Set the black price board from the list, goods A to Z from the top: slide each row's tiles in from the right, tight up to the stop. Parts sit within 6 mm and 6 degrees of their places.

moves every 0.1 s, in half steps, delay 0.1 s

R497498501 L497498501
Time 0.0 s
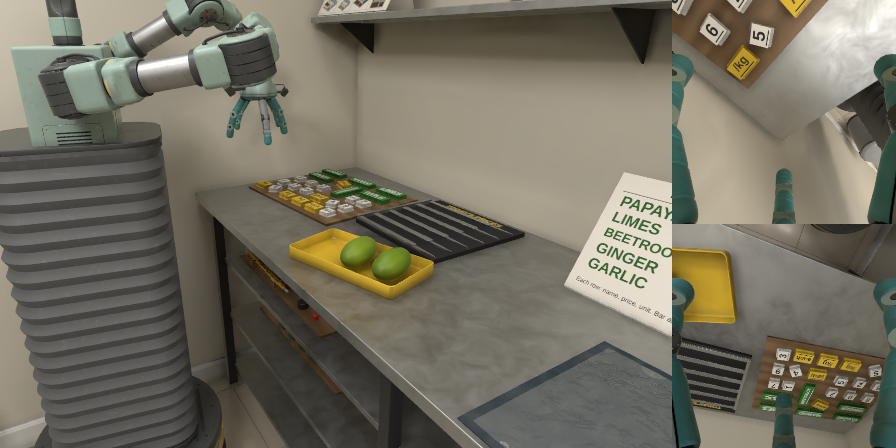C521 R448556558500600500464500593142t500418647i571541647m429541647e454508489 L431569662500600500536500407142t500582647i571459647m429459647e405478604

L496498500e499498511
Le492488520
Le484478530
Le482478534
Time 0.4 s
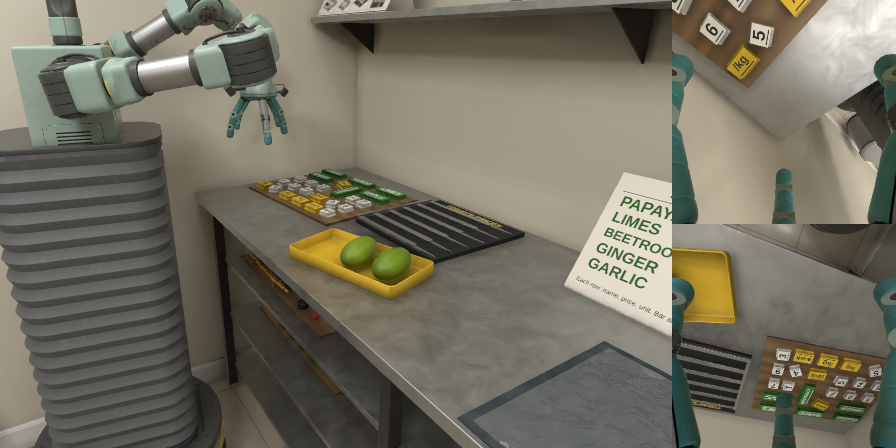C521 R448557558500600500464500593142t500418647i571541647m429541647e454508489 L431569662500600500536500407142t500582647i571459647m429459647e403475606

hold
hold
hold
hold
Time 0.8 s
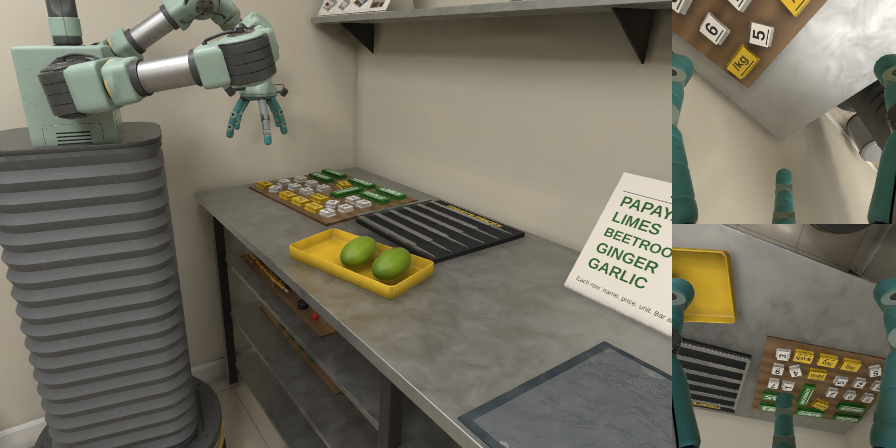C521 R448557558500600500464500593142t500418647i571541647m429541647e454508489 L430569662500600500536500407142t500582647i571459647m429459647e401473609

B501499498
L498498499 B505496491
B512491480
B519485467
B525480455
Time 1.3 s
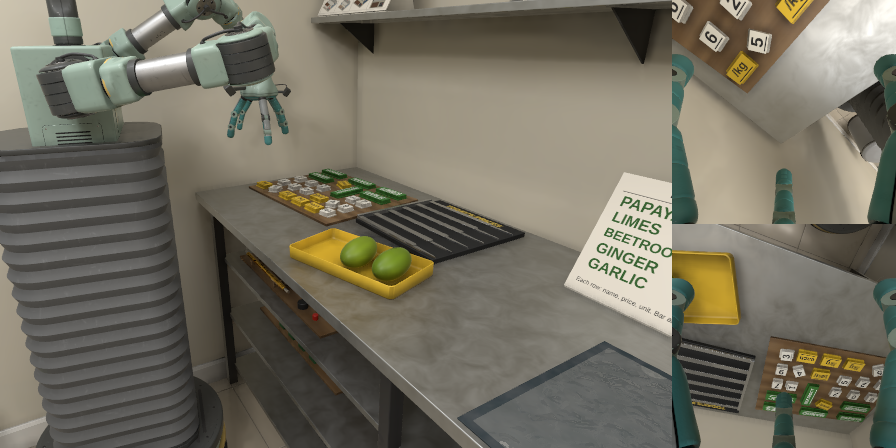C521 R450556554500600500468500595142t500418647i571541647m429541647e456508482 L437569658500600500533500405142t500582647i571459647m429459647e409473604

B531474444
B536470435
B540466428
B542463422
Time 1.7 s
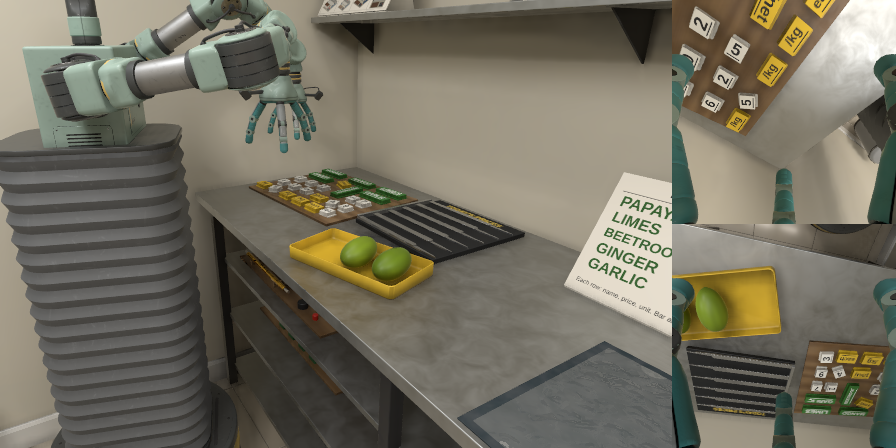C521 R465557534500600500481500598142t500418647i571541647m429541647e459508464 L465570639500600500520500402142t500582647i571459647m429459647e428474591

B544460417
B546459414
R495496495 B546459413
B546460415
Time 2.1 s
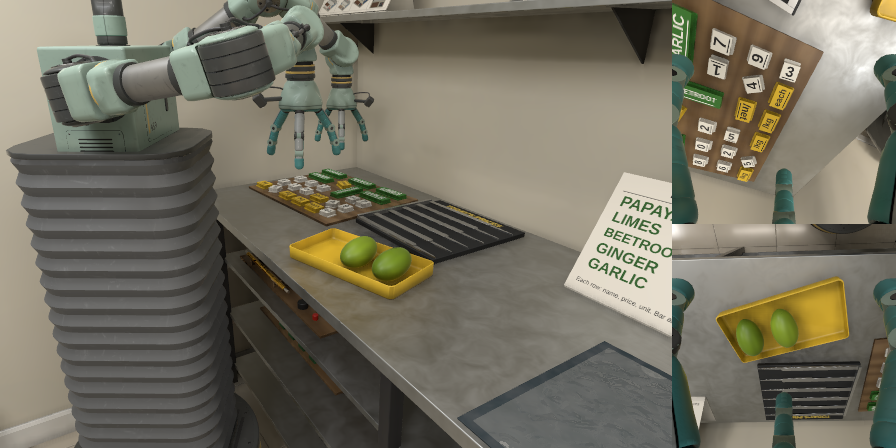C521 R480556496500600500503500600142t500418647i571541647m429541647e460508430 L504569599500600500498500400142t500582647i571459647m429459647e456473560

B544461418
B542463423
B538466429
B534471437
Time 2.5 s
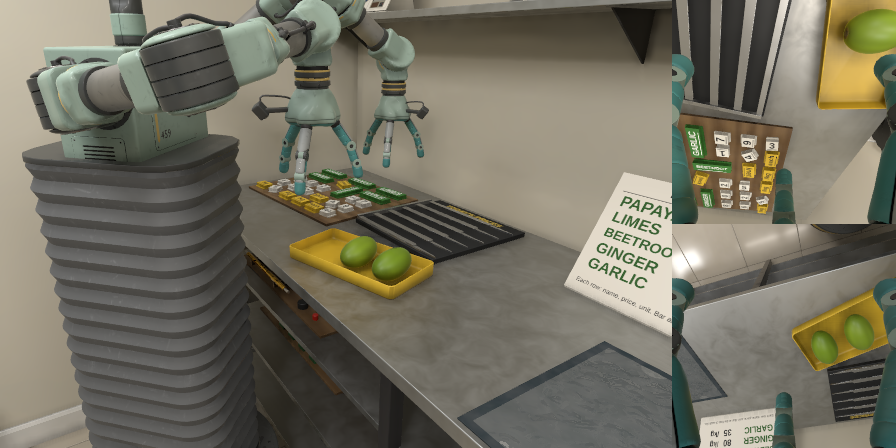C521 R488557451500600500528500596142t500418647i571541647m429541647e449508388 L536570544500600500473500404142t500582647i571459647m429459647e482473515

B529476447
B524481458
B517486470
B510492482
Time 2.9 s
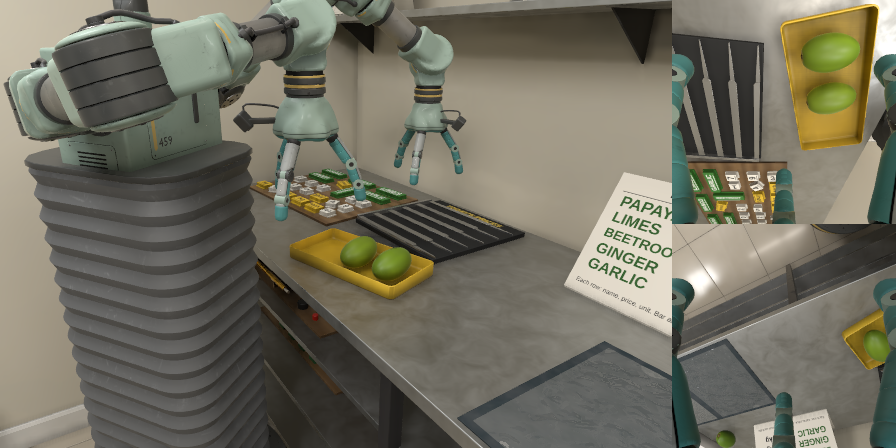C521 R486557427500600501540499592142t500418647i571541647m429541647e443508374 L546569513500600501461501408142t500582647i571459647m429459647e488473496

hold
R496496508
hold
hold
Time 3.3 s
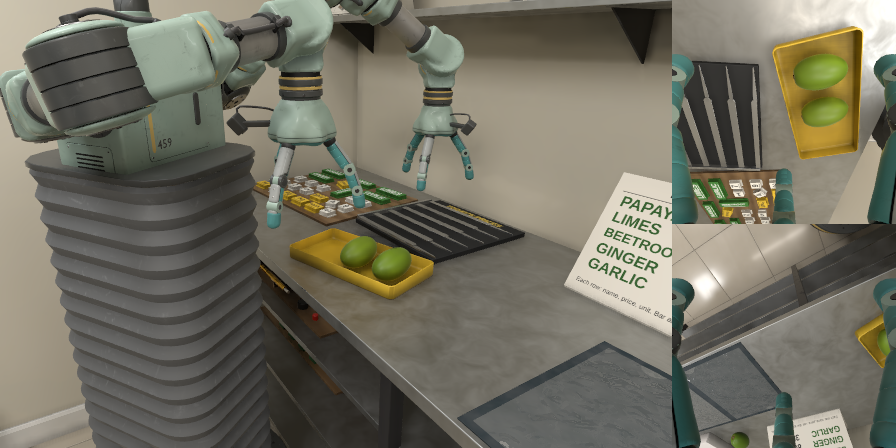C521 R485556422500600500543500590142t500418647i571541647m429541647e440508370 L548569507500600500458500409142t500582647i571459647m429459647e490473491

hold
hold
hold
hold
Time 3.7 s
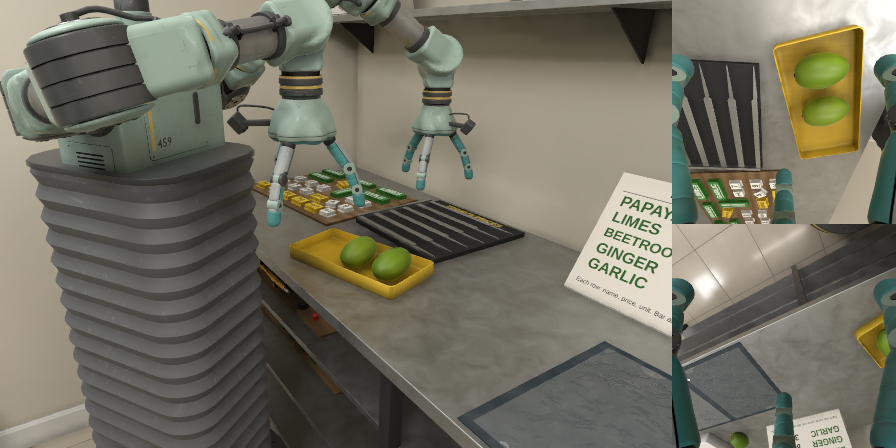C521 R486557422500600500543500590142t500418647i571541647m429541647e440508370 L549569506500600500458500409142t500582647i571459647m429459647e490473491

hold
hold
E512500
E537499
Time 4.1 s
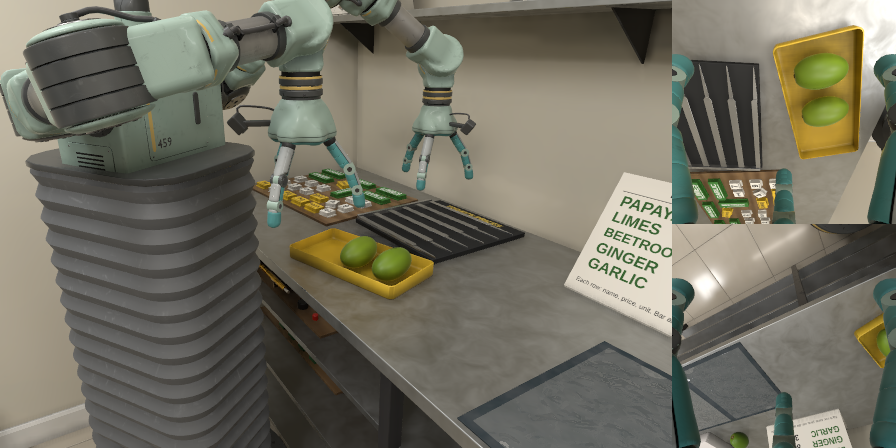C521 R486556422500600500543500590142t500418647i571541647m429541647e440508370 L548569507500600500458500409142t500582647i571459647m429459647e490473491

E572498
E606497
E634496
E649496
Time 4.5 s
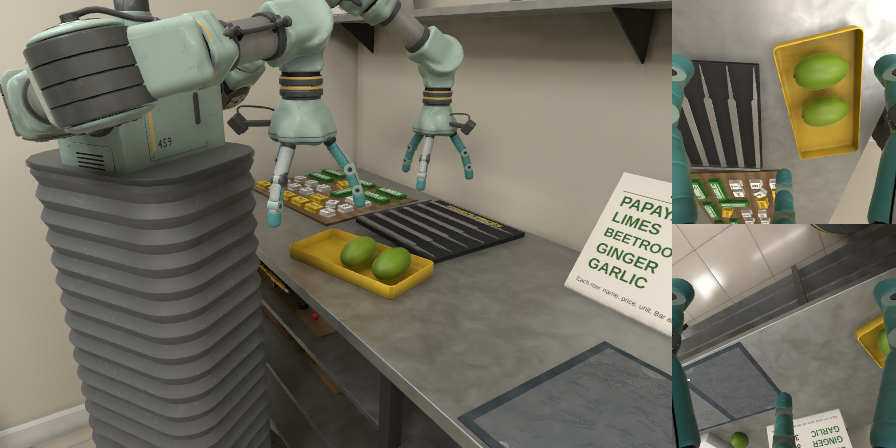C521 R486556422500600500543500590142t500418647i571541647m429541647e440508370 L549569506500600500458500409142t500582647i571459647m429459647e490473491

E652495
R498498502 L498498502 E640496
E616496
E581498
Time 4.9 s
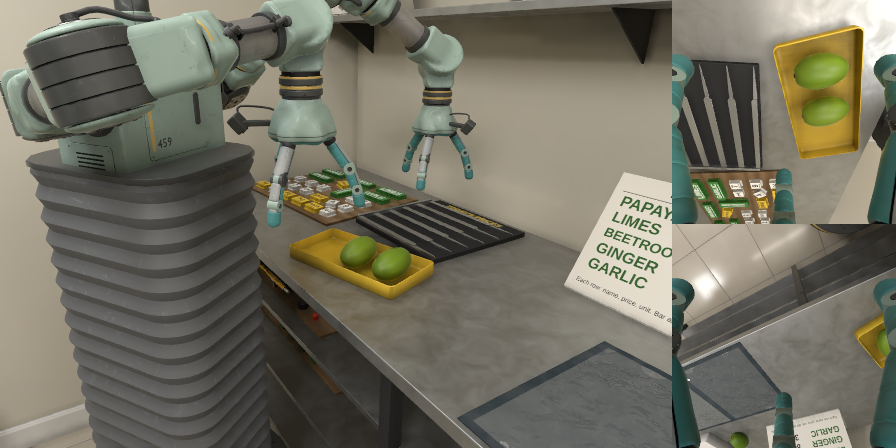C521 R486556422500600500543500590142t500418647i571541647m429541647e440508370 L548569507500600500458500409142t500582647i571459647m429459647e490473491

hold
hold
hold
hold
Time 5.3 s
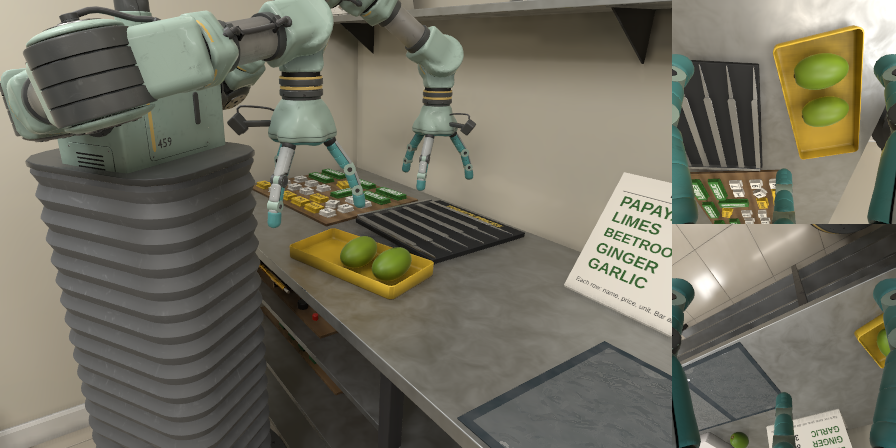C521 R486557422500600500543500590142t500418647i571541647m429541647e440508370 L548569506500600500458500409142t500582647i571459647m429459647e490473491

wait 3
L499498504
L504502510501500499500
L516510521506500494500
L533522535508502489500
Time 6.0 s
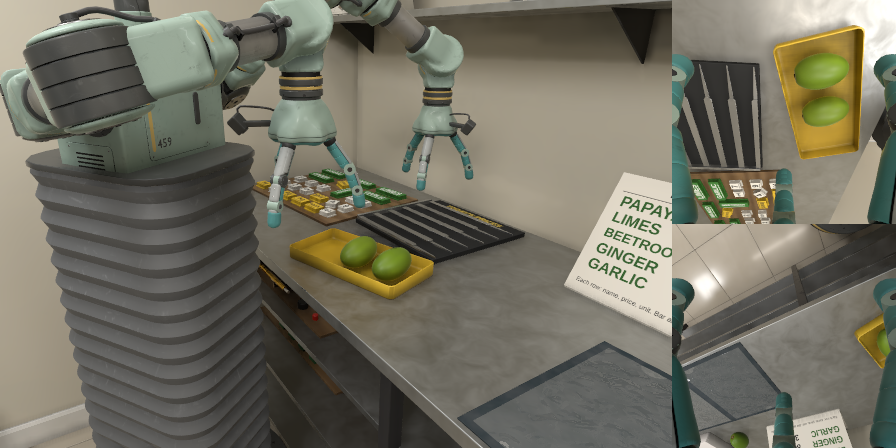C521 R486556422500600500543500590142t500418647i571541647m429541647e440508370 L549570507500600501458501409142t500582647i571459647m429459647e491474491

L549532553513504484500
L562540571520504480500e538564492
L573542591527506476500e542580488
L582544608535510473500e542594485
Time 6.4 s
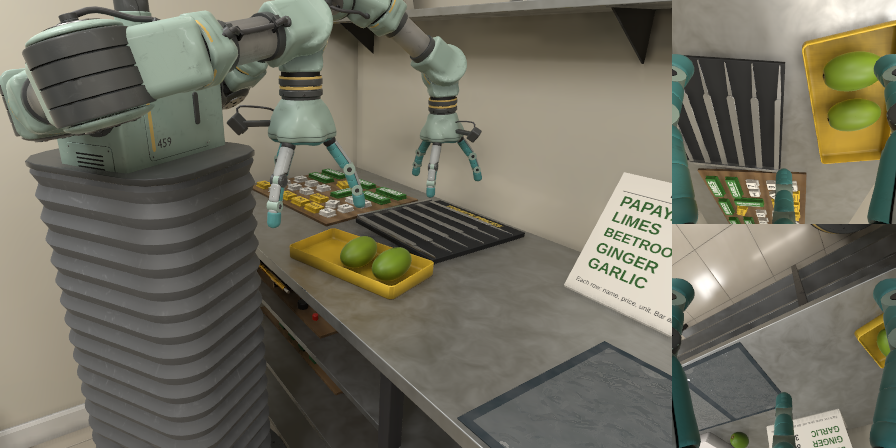C521 R486557422500600500543500590142t500418647i571541647m429541647e440508370 L558576517510599509457513411142t500582647i571459647m429459647e496483490

L589540620542516471500e545604491
L592536632549520470500e544612495
L592526637558526469500e540622497
L591514636565530471500e534634497
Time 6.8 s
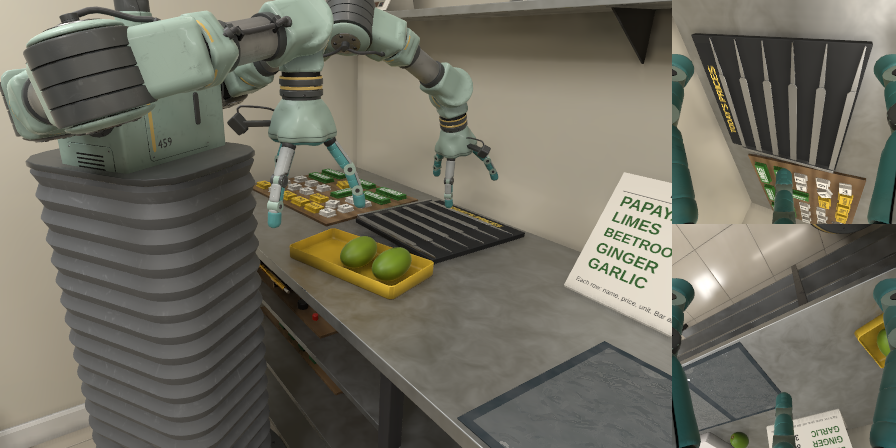C521 R486556422500600500543500590142t500418647i571541647m429541647e440508370 L575583538528591532453541422142t500582647i571459647m429459647e504500489

L590502629573536473500e524640498
L586490612576540476500e520646503
L582482594580544480500e509650508
L576474568583546483500e499652510
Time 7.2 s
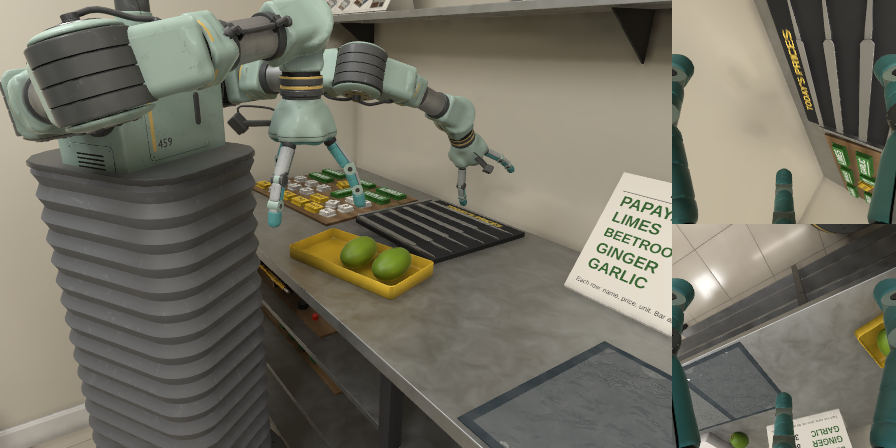C521 R486557422500600500543500590142t500418647i571541647m429541647e440508370 L592583561549566557449575458142t500582647i571459647m429459647e508524490

L570472540583546486500e492646514
L564478512580546489500e486640520
L554486488578546492500e479634522
L545490468573546493500e472624523
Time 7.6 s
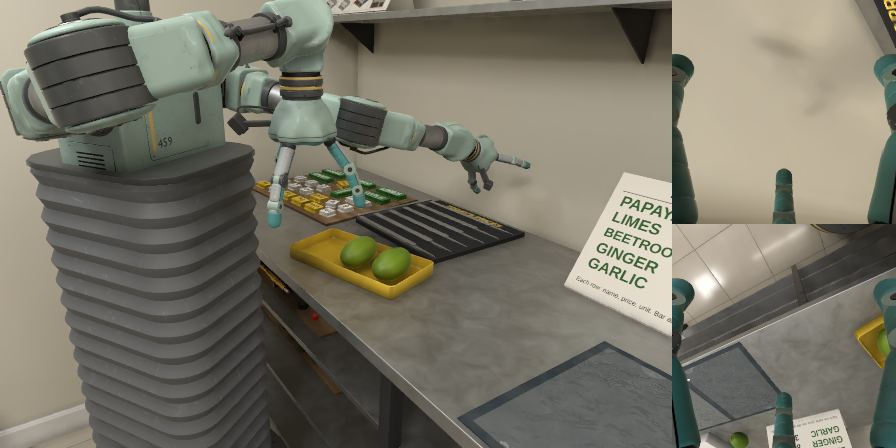C521 R486557422500600500543500590142t500418647i571541647m429541647e440508370 L604579568567535565449586506142t500582647i571459647m429459647e507541492

L532500456566542495500e468616525
L522506449559538496500
L513510449551532496500
L505512455541528498500
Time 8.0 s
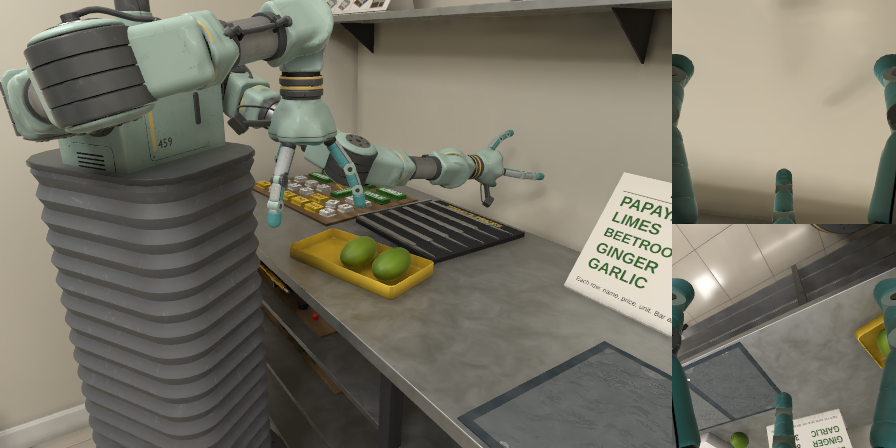C521 R486556422500600500543500590142t500418647i571541647m429541647e440508370 L613578559585506553460573556142t500582647i571459647m429459647e500564496

L501510462531522497500
L497508472521516498500
L495504482513510498500
hold
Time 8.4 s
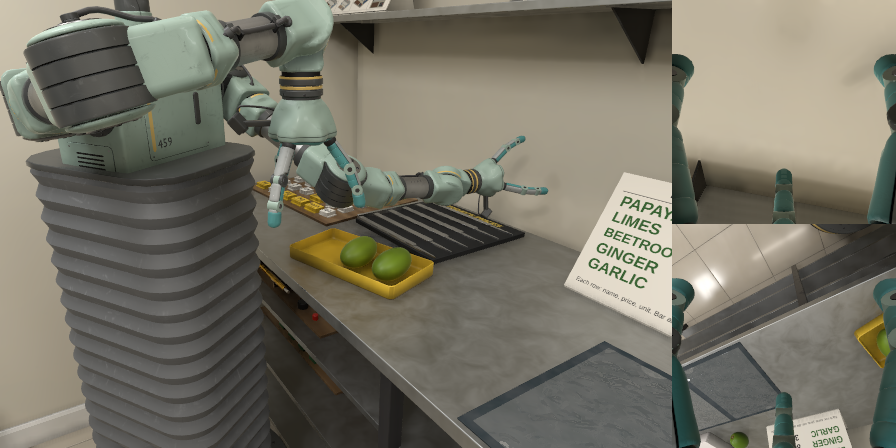C521 R486556422500600500543500590142t500418647i571541647m429541647e440508370 L614581552591496542469561573142t500582647i571459647m429459647e497571498

hold
hold
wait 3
L494492506
L495488511504500499500
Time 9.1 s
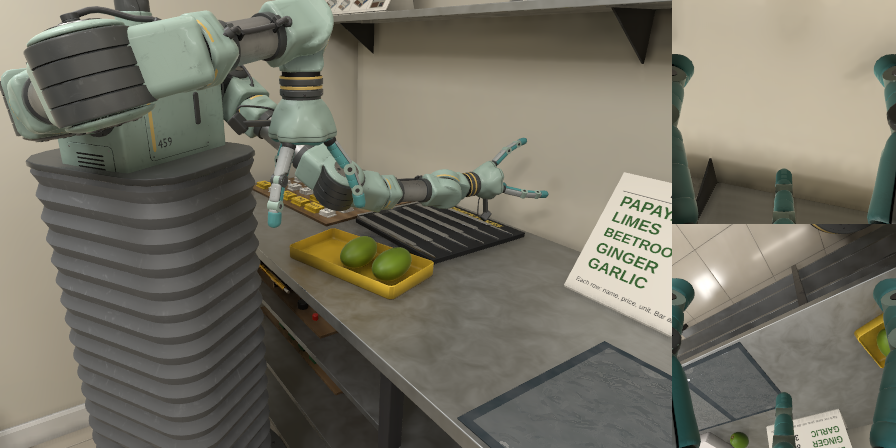C521 R486556422500600500543500590142t500418647i571541647m429541647e440508370 L614581551591495541470560574142t500582647i571459647m429459647e497572499

L496480521511500497500
L498472534518502495500
L499464547525502494500
L499454558534502494500
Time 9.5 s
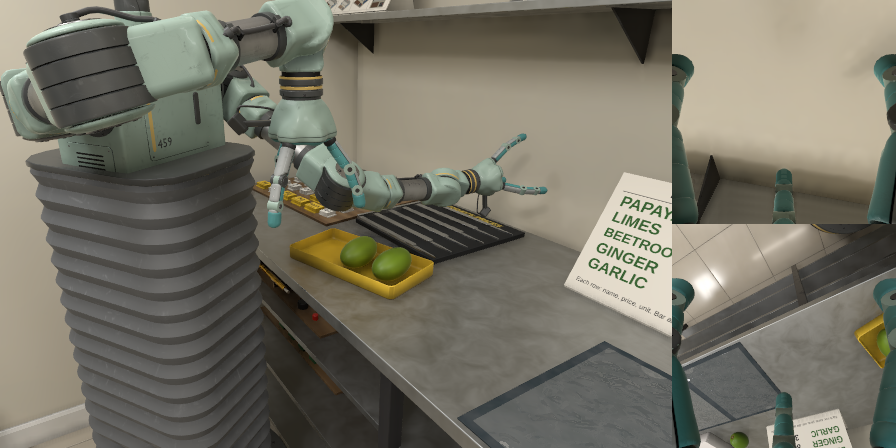C521 R486557422500600500543500590142t500418647i571541647m429541647e440508370 L615578556591489539472554580142t500582647i571459647m429459647e498574502

L498444565542502494500e515516556
L495434571551504494500e515520568
L493428571558504492500
L491424569566506492500
